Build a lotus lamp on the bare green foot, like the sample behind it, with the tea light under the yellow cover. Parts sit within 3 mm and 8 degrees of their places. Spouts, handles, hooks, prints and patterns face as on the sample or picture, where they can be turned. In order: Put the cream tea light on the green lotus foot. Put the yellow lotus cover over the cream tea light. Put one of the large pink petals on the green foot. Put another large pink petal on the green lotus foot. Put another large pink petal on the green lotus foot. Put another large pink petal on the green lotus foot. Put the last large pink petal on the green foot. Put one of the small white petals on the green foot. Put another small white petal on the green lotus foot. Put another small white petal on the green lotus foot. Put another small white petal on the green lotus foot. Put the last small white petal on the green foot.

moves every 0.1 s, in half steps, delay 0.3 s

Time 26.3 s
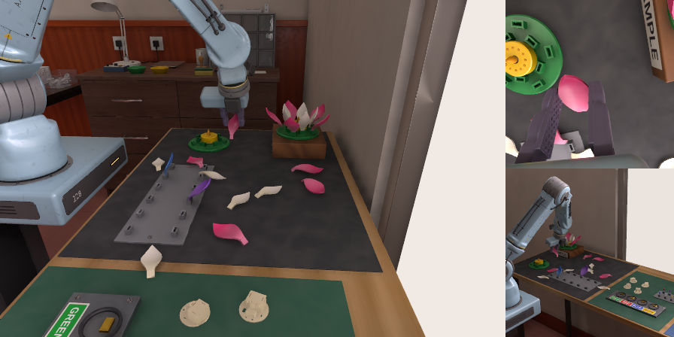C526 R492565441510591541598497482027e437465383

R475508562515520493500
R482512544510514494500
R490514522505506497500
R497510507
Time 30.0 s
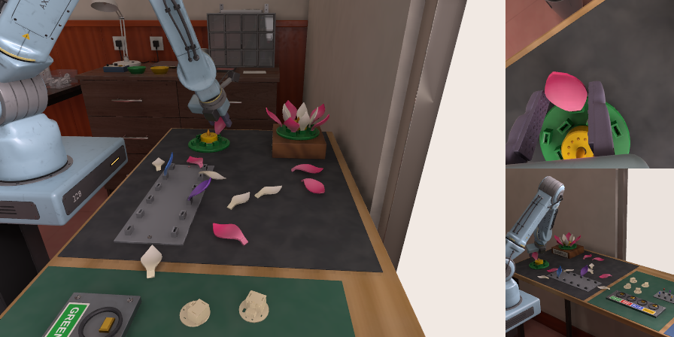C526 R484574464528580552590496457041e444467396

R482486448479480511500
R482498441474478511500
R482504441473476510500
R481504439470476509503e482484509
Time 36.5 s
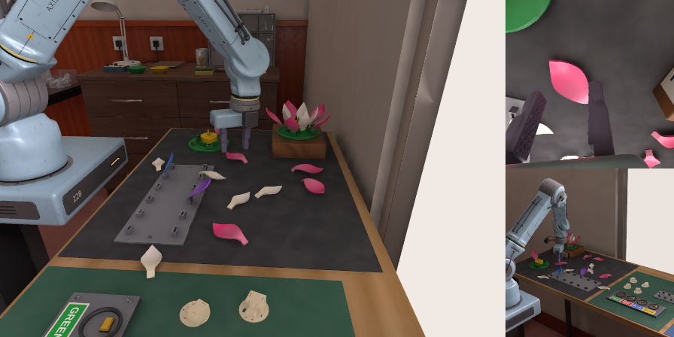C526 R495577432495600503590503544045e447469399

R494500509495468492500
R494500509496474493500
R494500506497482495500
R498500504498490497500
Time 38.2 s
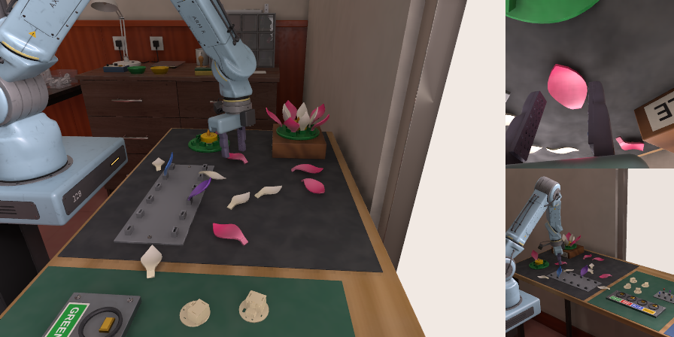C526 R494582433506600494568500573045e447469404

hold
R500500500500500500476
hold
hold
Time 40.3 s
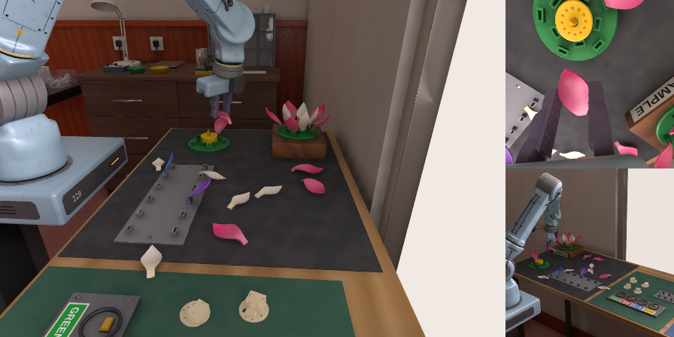C526 R482559446485597517567498574027e439463394

R456524546526500526500e544558465
R460532541525500525500
R465536538521500522500
R470532531518500517500
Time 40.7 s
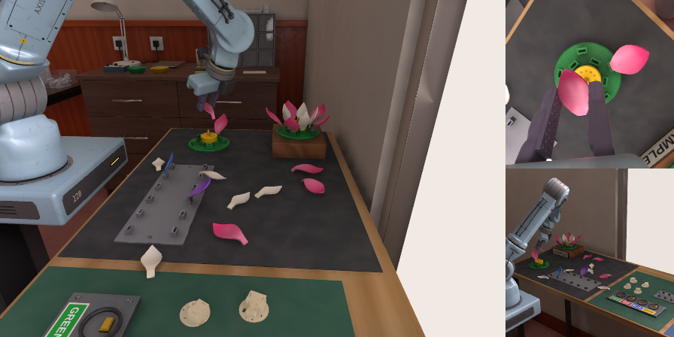C526 R472559456465587536568497574027e444470387

R479524523513500513500
R485516514508500509500
R494508506
hold
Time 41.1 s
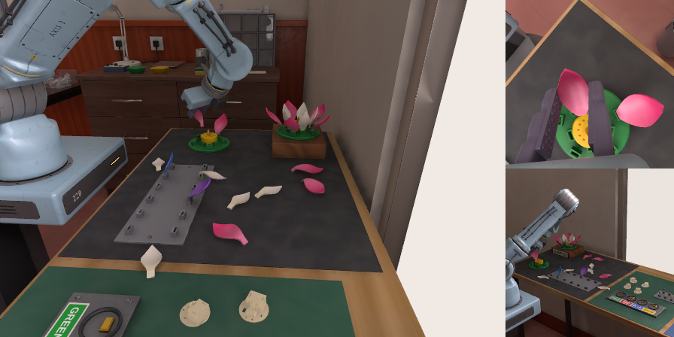C526 R464566464452573548568496573027e453483382

R500502500500500500500
hold
hold
R501504502502500499500
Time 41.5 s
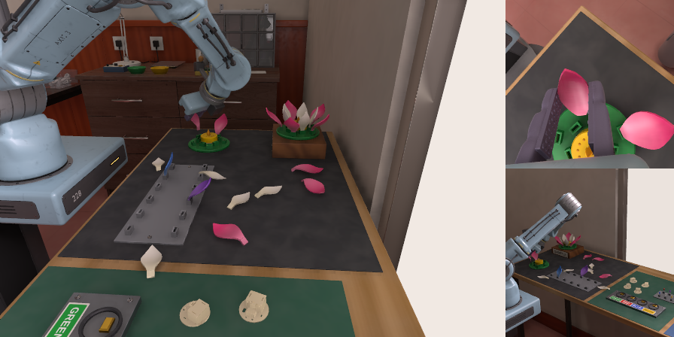C526 R462568466449570551568496573027e455487381

R503510501502502496500
R502516499502502496500
R500518500
R500516500
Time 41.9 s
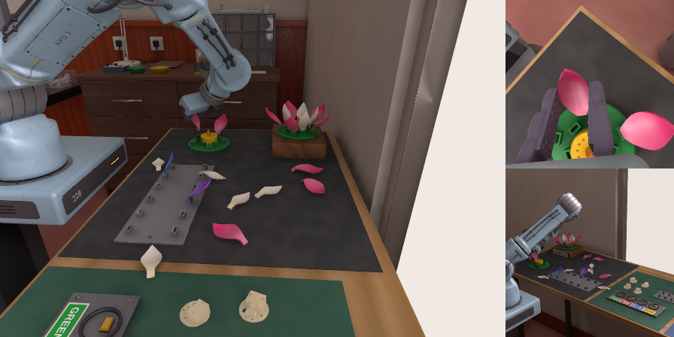C526 R462569467450569552568496573027e456487381

R500512500
R502512499
R503518498
R507520496
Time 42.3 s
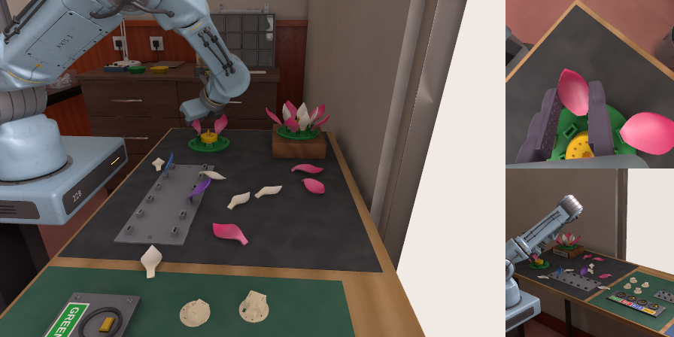C526 R462572467451569553569494572027e457489381

R507520493
R502510496
hold
R502508496499500498490
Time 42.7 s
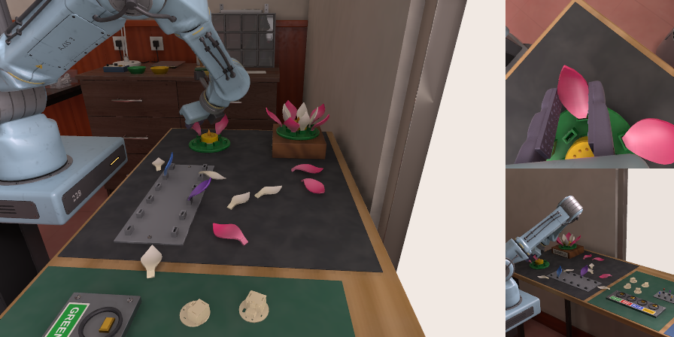C526 R462574467451569553569494572027e458491381

hold
hold
hold
hold
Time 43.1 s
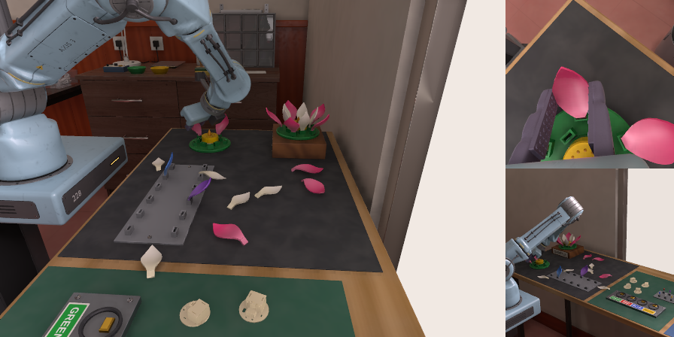C526 R463574467451569554569493572032e458491381

hold
R499506494
R499502494
R499500494
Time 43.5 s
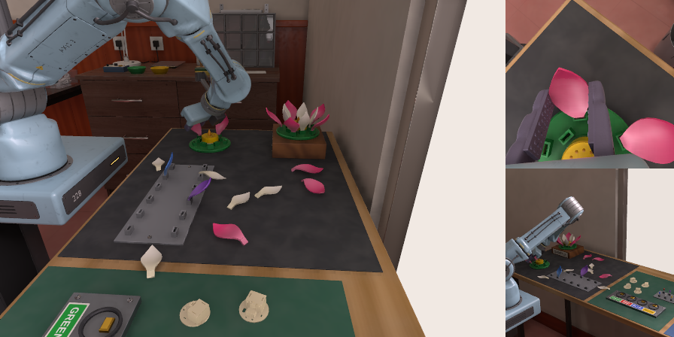C526 R463575467451569554569493572035e458491381

R499498498
hold
R500498500
hold
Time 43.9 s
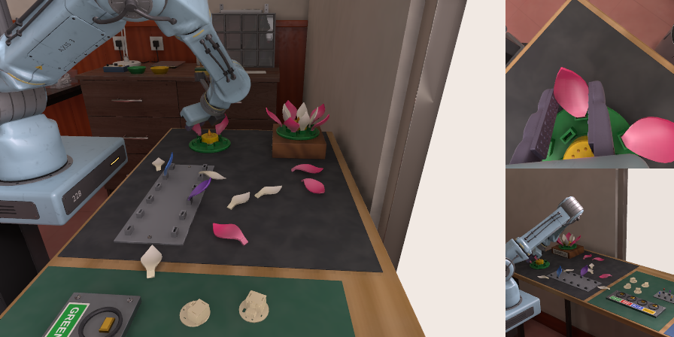C526 R463575466451569553569493572029e458491380

hold
R502498499501500502500
R502498499502502503500
R503498498503504508500
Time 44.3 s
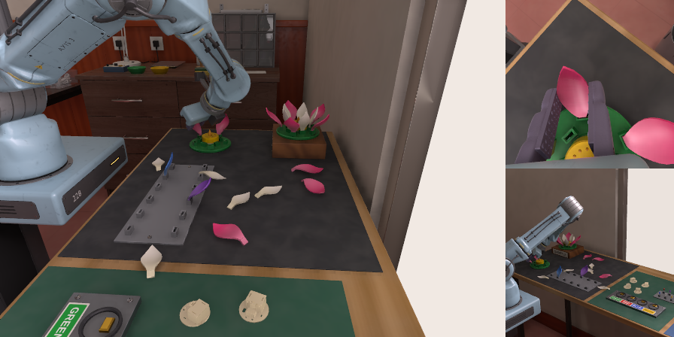C526 R463574466451569553569494572027e458491381

R505498497505504511500
R505500497504504507500
R502504496502502503500
R501508497501500502500
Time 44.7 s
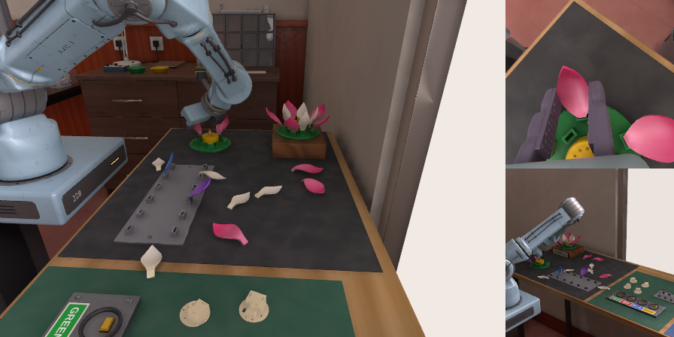C526 R463574466449565556571496570027e458493379

R501510497
hold
hold
R503504498e500506496
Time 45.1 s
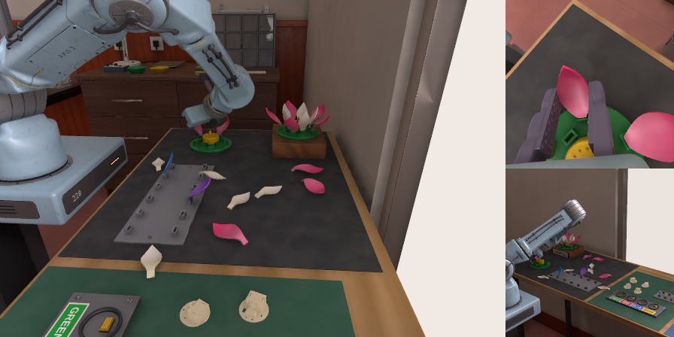C526 R464575466448563557572496570027e459495378

R503502498499500498510
R504500500
R506498501
R505498504
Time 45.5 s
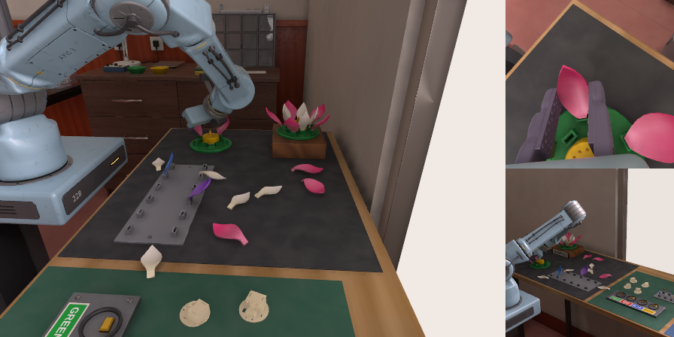C526 R464575466448563557572496570027e459496378

R506500506500500500504
R503500505
hold
R500500500
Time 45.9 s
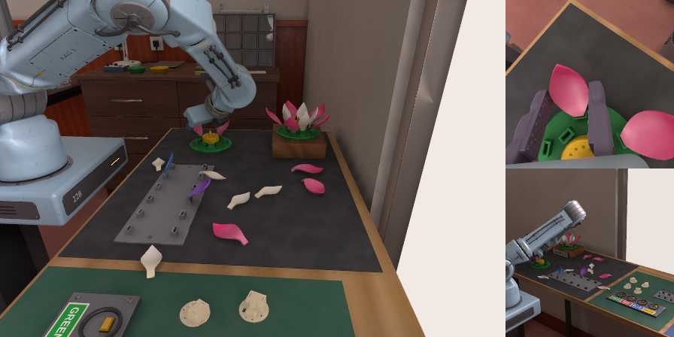C526 R465574466448564557572496570041e459496378

hold
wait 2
R503488498
R506476491
R512468469497500495500
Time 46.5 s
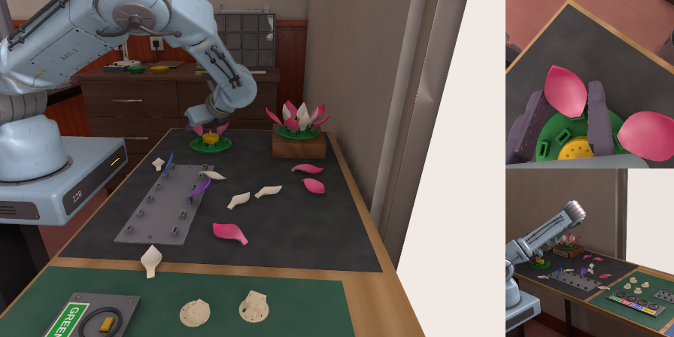C526 R465574467448564557572496570041e459496378

R517464445491498489500
R520468419484496486500e452444476
R523476401481496481500e445444473
R524482391480496479500e442444475
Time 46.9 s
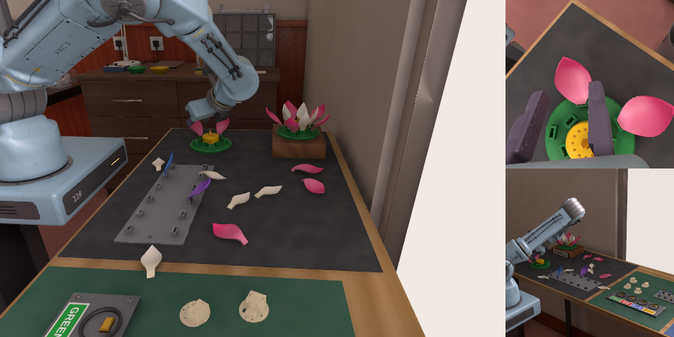C526 R467569462450566556572496570041e457492377

R524486391478496480503e445448483
R526490390478498480500e448454485
R525494385477496479500e451460486
R525498388479496478500e455466488
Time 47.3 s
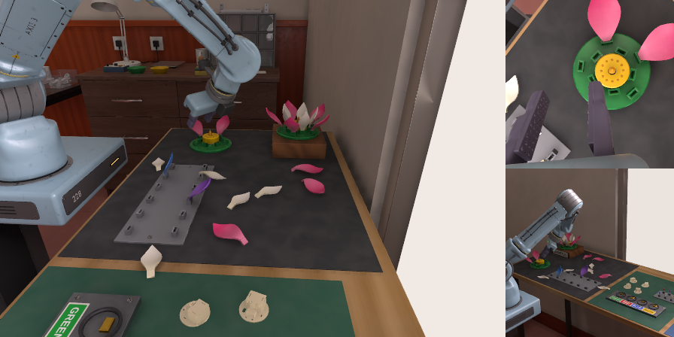C526 R472564441458579544569496572041e445480372

R528500389479496478500e458472489
R526500390477498479500e463476490
R527504392478498480500
R527506392480496479500
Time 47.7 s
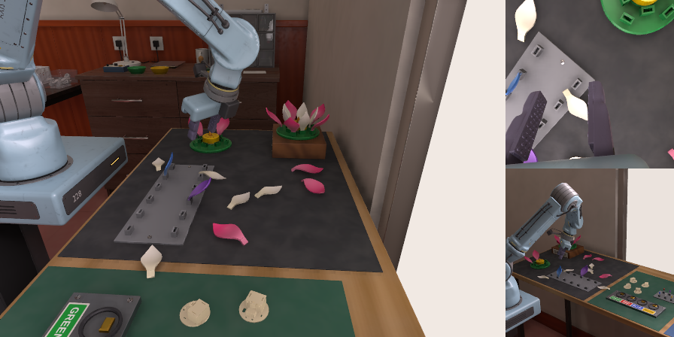C526 R477563416471591530567496574044e434471368

R524508398480496479500
R523512401480498479500e480496487
R523516408481498481500e485502483
R522522414485498483500
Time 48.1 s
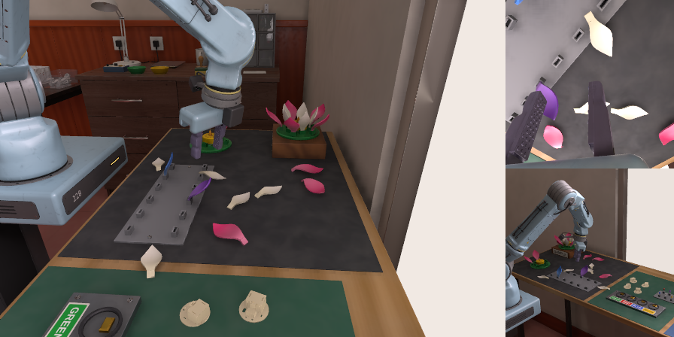C526 R483564393485598515564498576044e427467366

R518526423486498485500
R516532431486500485500
R515536441487500487500
R510530459492500491500
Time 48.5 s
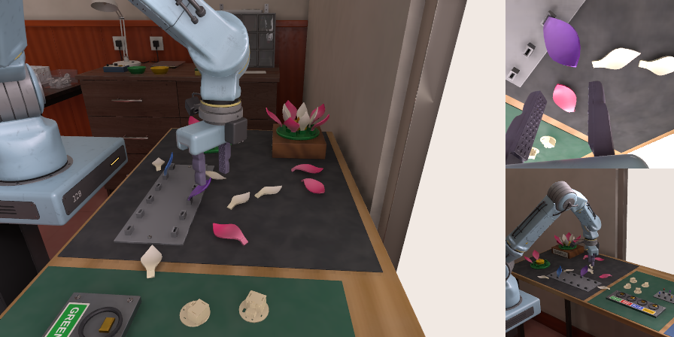C526 R488567373498600503563499578044e424467362

R508522474495500496500
R503510486
R501504497499500498500
hold
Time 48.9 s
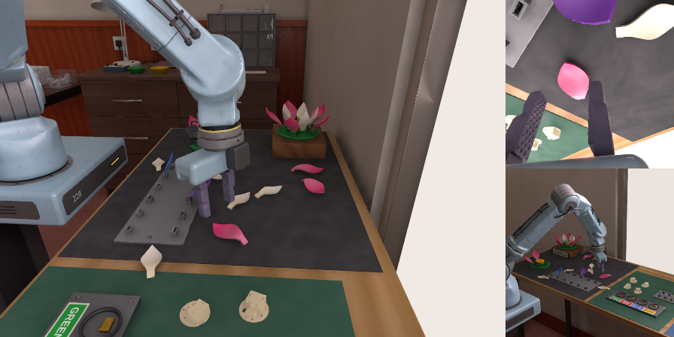C526 R490574362506600496563500578044e425470360

hold
R505508497500498500500
R510518494
R514532492500498500500e519526486
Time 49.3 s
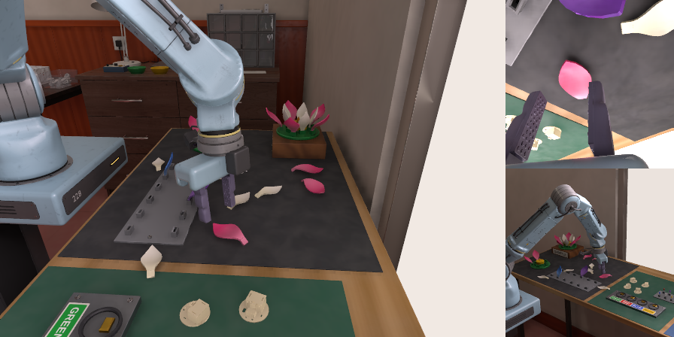C526 R490575361507600495563500578044e425470359

R514538492500496500500e521532485
R508532495e517524489
R504520500e511514495
R500510500
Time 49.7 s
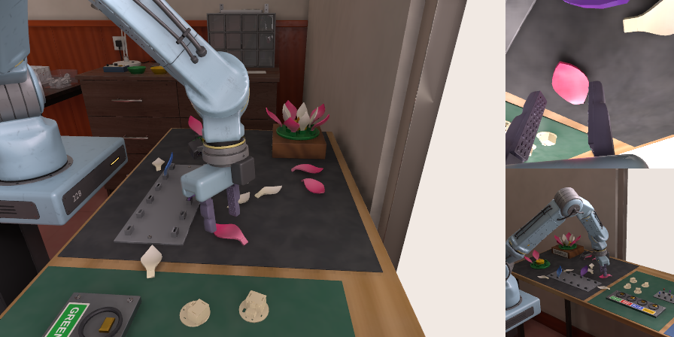C526 R493580360507600495561500579044e428474358

hold
hold
R500500500500500500476
hold
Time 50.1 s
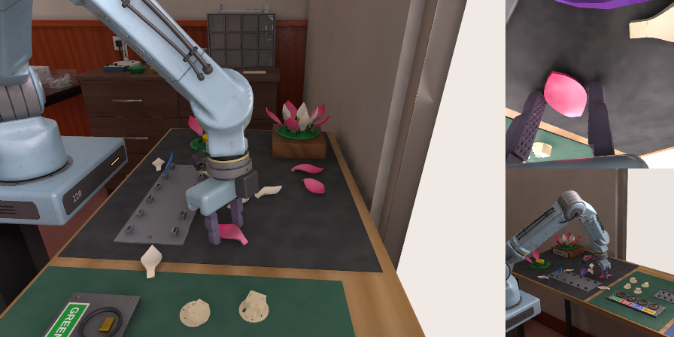C526 R493584359507600495560500580044e430477356

hold
hold
hold
hold
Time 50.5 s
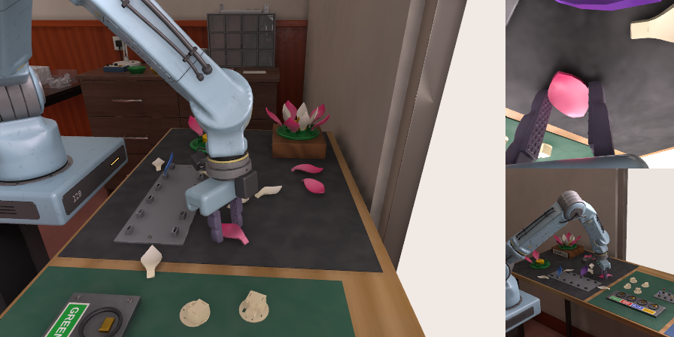C526 R493584359507600495560500580036e430477356

R501500502
hold
hold
R500488500
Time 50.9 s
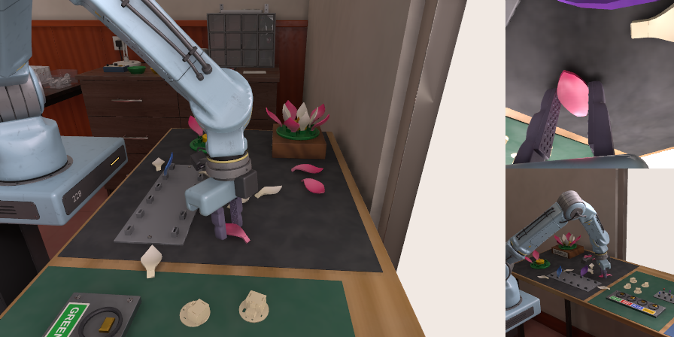C526 R493584359507600495560500580028e430477356

R498476504500500500490
R493456516502494503500
R488442531505488508500
R479434550507482512500
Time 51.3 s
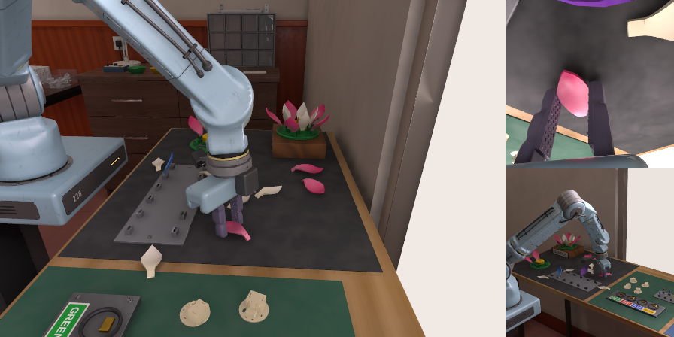C526 R493582360507600495560500580028e430477356

R473438566509476515500e477472516
R468454577512472519500
R465470580513470520500
R467482579511470521500
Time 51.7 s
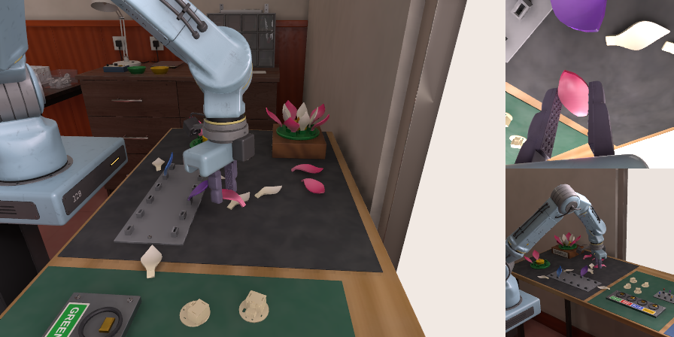C526 R490570368501600499552500585027e425470360

R467488579509470523500
R465494580508470524500e525504517
R465496580508472524500
R466498578506472522500
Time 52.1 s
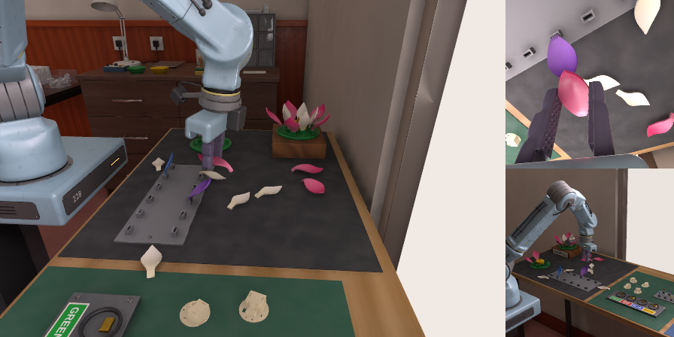C526 R483563385485599506532499595027e425467364

R466500578505470523500
R465502576503470524500
R466504578500470523500e545518535
R468504574499472522500
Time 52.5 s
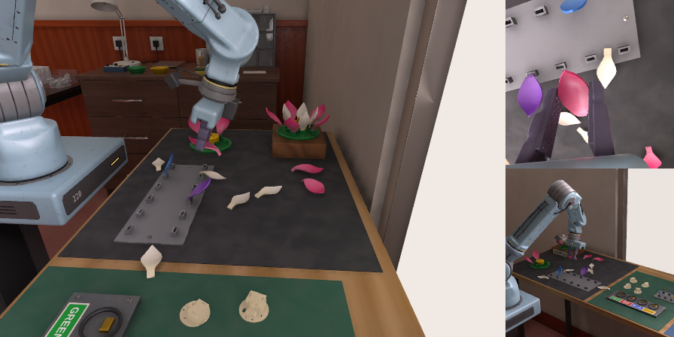C526 R475562402468595505511498599027e431468369

R471506570499474522500
R471508567498476520500
R472508562497476518500
R473508559497476518500
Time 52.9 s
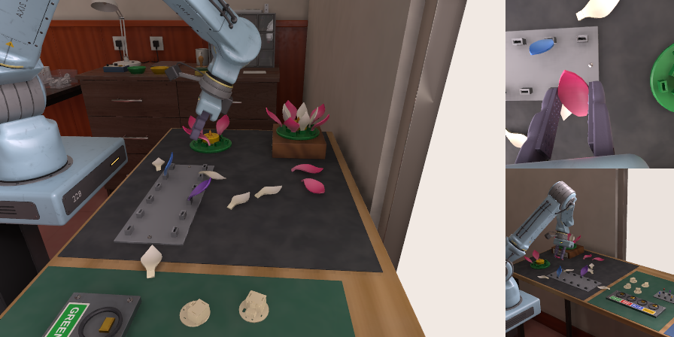C526 R468563419452587496489498599027e440471377

R478508556496478517500
R479510553495480515500e538528547
R480512548495482515500
R481512545495482515500
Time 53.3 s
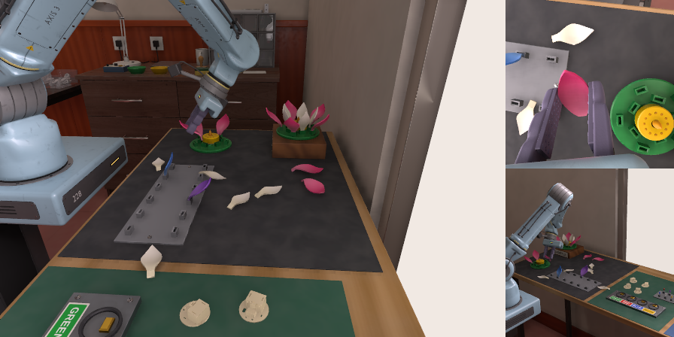C526 R462565432442580485471497596027e449475388

R482510544496484512500
R486508535495488508500
R490506522496492505500
R495502510499496503500
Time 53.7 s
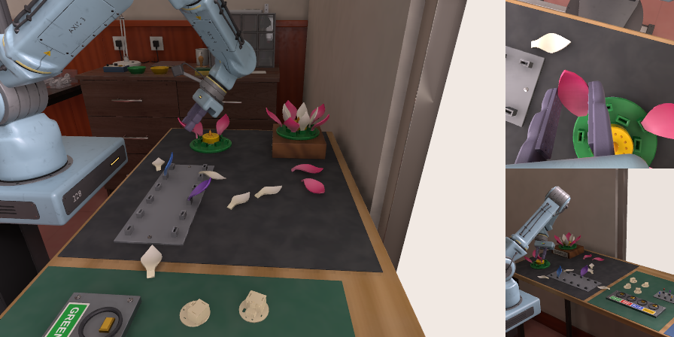C526 R458567443436572473459497591027e457481398

hold
hold
hold
R500508500501498502500
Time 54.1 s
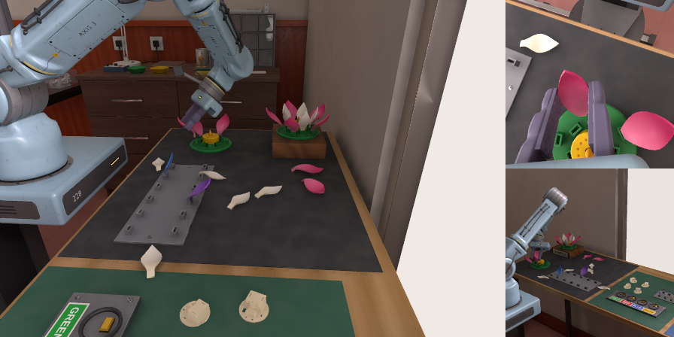C526 R456568447435570469454497589027e460484405

R501514502503498501500
R501518502
R500516500
R500514500
R500512500
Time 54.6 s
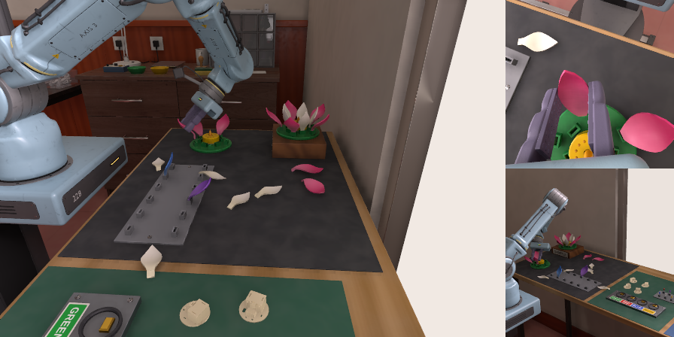C526 R456570447435570469453496588027e460485405

R503512501
R504516502
R507520503e510518496
R509520504
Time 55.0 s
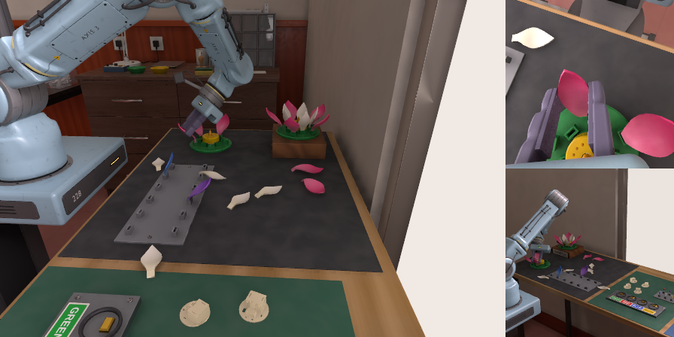C526 R456572447435570469453496588027e461486405

hold
hold
R503506501502498499490
hold
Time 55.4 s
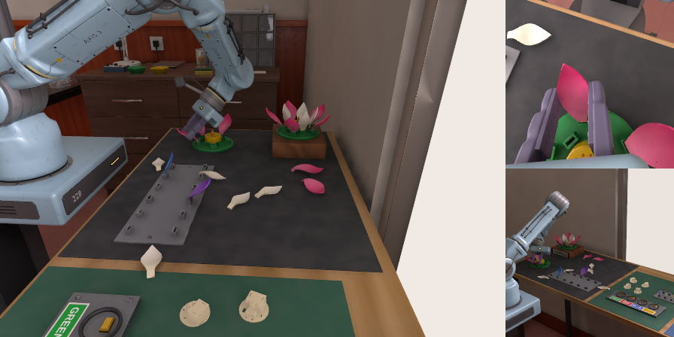C526 R456575447435569469454496589028e463489405

hold
hold
hold
hold
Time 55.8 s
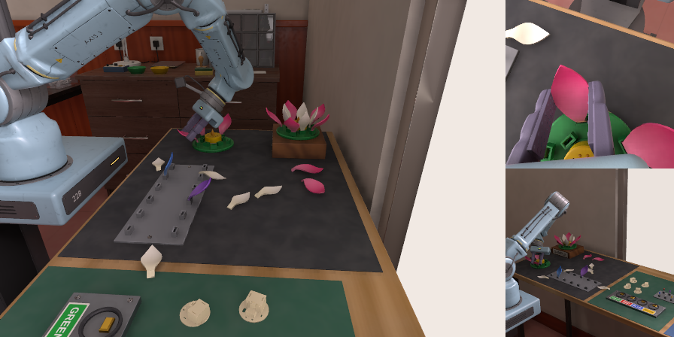C526 R456575447435569469453496588033e463489405

R505500497
R503496498
hold
hold
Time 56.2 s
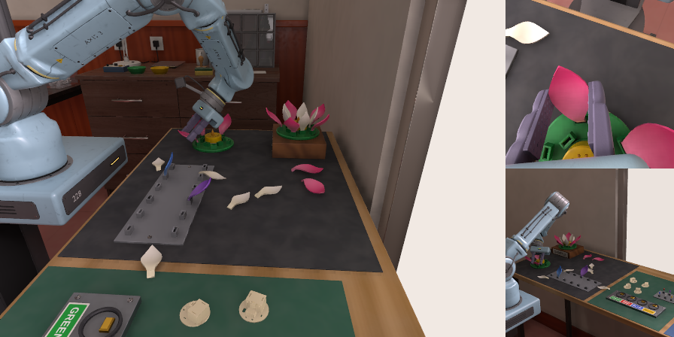C526 R456575447435569469453496588035e463489405

hold
hold
hold
R501498502498502501500
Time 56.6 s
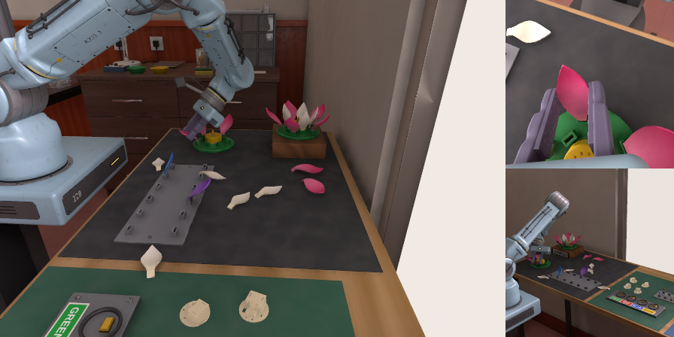C526 R457575447435570469453496588028e463489405

R501498502493504504500
R504498502489506509500
R505496504486506516500
R506496506484506517500
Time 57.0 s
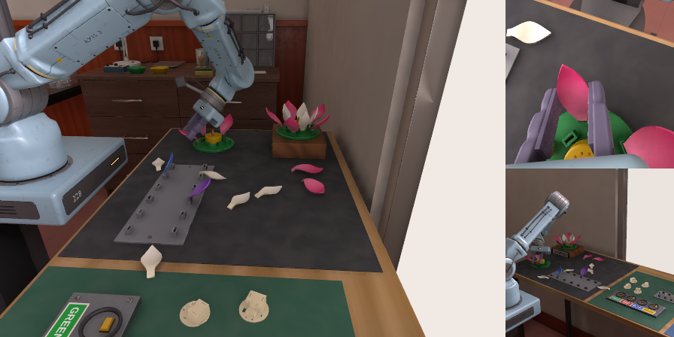C526 R457575447435569469453496588027e463489405

R503496505488506515500
R502500503492504510500
R501506502496502505500
R503510501
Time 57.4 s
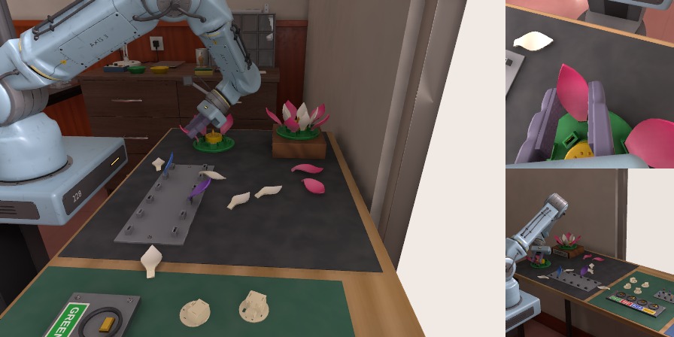C526 R457574448427559466457500591027e465492409

R503512501
R503512501
hold
hold
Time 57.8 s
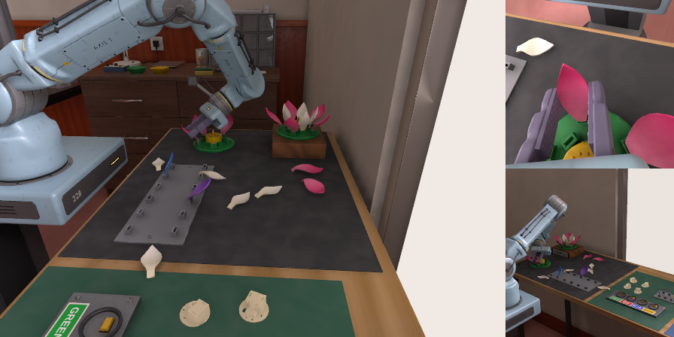C526 R458574448424554465459502591027e467495412

R504502502
R504502502502500499510
R502500503
R499498506
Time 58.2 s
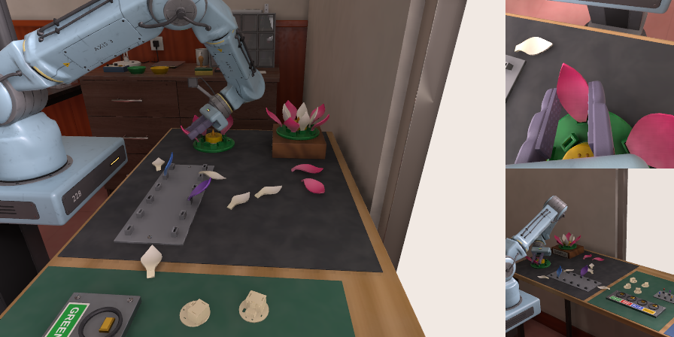C526 R458575448423554465460502591027e467495412

R497498507
R497500507500500500504
hold
R499500503
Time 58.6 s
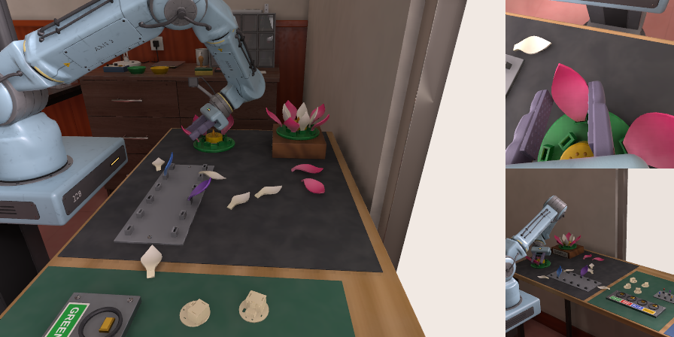C526 R458575449423554465460502591037e467495412

hold
hold
hold
R503490501
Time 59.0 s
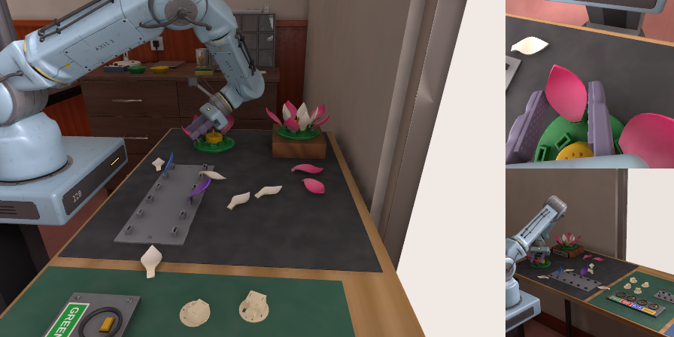C526 R457575450423554465460502591041e467495413

R508478502502500499500
R522460498503502493500e487474487
R538448488504506488500
R554440476507512481500
R567440468510514475500
